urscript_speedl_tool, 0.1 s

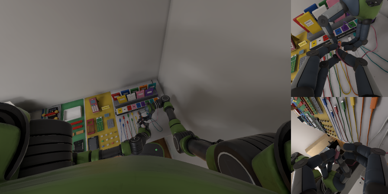R -32 832 244, -62 56 -55, 69 72 -4, 17, tips 0 -18 129, 12 16 130, -12 17 130. L -26 816 220, -17 56 81, 93 37 -6, 0, tips 0 -2 141, 12 -13 147, -12 12 140. Base. Head 3 62. Camera 953, 0 88 47, 100 0 0

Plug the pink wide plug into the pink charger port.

speedl(in_tool([0.005, 0.002, -0.014, 0.00, 0.00, 0.00]), a=5) # right
rq_move(218) # right
set_thumb([0.000, 0.000, 0.000]) # right
set_index([0.000, 0.000, 0.000]) # right
set_middle([0.000, 0.000, 0.000]) # right
speedl(in_tool([0.000, 0.000, 0.000, 0.00, 0.00, 0.00]), a=5) # left
rq_move(255) # left
set_thumb([0.000, 0.000, 0.000]) # left
set_index([0.000, 0.000, 0.000]) # left
set_middle([0.000, -0.014, 0.010]) # left
set_base([0.000, 0.000, 0.00])
set_head([0.00, 0.00])
